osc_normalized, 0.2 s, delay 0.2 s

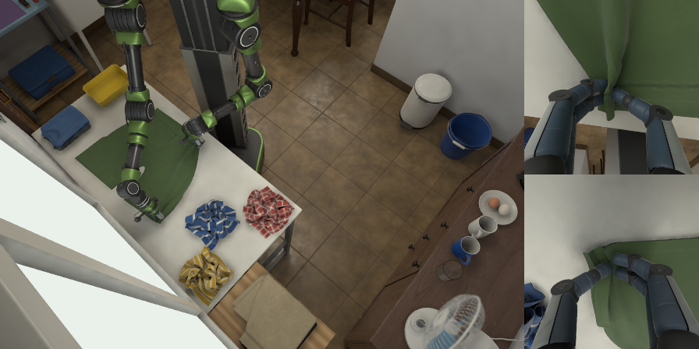R 663 -103 260, 1 0 -100, -39 -92 0, 1, tips 0 -8 141, 12 10 144, -12 10 144. L 257 -25 259, 1 1 -100, -44 -90 -1, 2, tips 0 7 140, 12 -12 144, -12 -12 143. Base. Camera 1081 519 1827, -41 -10 -91, -18 98 -3

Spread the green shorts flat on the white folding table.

[0.002, -0.008, -0.006, 0.000, 0.000, 0.000, 1.00, 0.000, 0.023, -0.017, 0.000, -0.025, -0.009, 0.000, -0.026, -0.008, -0.001, -0.005, 0.003, 0.000, 0.000, 0.000, 1.00, 0.000, -0.022, -0.008, 0.000, 0.017, -0.003, 0.000, 0.017, -0.009, 0.000, 0.000, 0.000]
